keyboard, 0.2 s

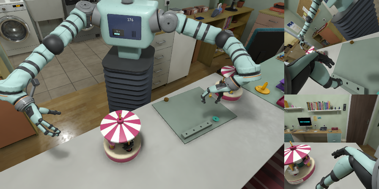R -311 510 421, 68 70 23, 30 2 -95, 81, tips 13 -10 103, 18 89 104, 3 90 105. L 337 536 585, -1 100 0, 99 1 -10, 44, tips 13 -11 104, 20 -67 105, 5 -67 105. Base. Camera 711, 2 65 76, 100 -2 0

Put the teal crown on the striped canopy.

L> d32 f34 w10
